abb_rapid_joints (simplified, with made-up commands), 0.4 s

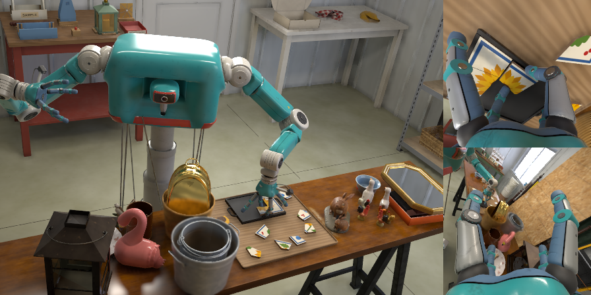R joints 8 49 26 116 132 -78 48, 352 -310 439, 20 98 -7, 98 -20 -5, 126, tips 0 -73 123, 72 0 123, 0 72 123, -72 0 123. L joints 1 54 -19 113 -133 87 45, 329 411 32, 7 2 -100, 96 27 7, 41, tips 0 27 123, 90 0 113, 0 -28 123, -89 0 115. Torso joints 498. Base. Camera 1856 43 1215, -85 10 -51, 5 99 11
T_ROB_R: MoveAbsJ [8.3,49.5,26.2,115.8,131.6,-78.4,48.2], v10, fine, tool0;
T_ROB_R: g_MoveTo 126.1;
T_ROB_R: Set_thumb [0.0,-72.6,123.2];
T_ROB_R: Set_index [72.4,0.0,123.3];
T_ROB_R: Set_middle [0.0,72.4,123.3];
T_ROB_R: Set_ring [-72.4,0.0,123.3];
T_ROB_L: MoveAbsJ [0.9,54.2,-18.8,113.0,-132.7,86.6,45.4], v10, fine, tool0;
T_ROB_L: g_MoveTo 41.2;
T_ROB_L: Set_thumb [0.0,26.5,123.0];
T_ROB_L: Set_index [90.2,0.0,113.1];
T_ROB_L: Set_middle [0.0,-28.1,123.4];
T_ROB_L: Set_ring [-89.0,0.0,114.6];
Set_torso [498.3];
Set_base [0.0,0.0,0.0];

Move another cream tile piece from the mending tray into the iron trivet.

T_ROB_L: MoveAbsJ [0.7,54.2,-18.7,112.5,-132.7,86.2,45.0], v10, fine, tool0;
T_ROB_L: g_MoveTo 26.6;
T_ROB_L: Set_thumb [0.0,23.2,122.1];
T_ROB_L: Set_index [90.3,0.0,113.1];
T_ROB_L: Set_middle [0.0,-24.5,122.5];
T_ROB_L: Set_ring [-92.5,0.0,111.0];
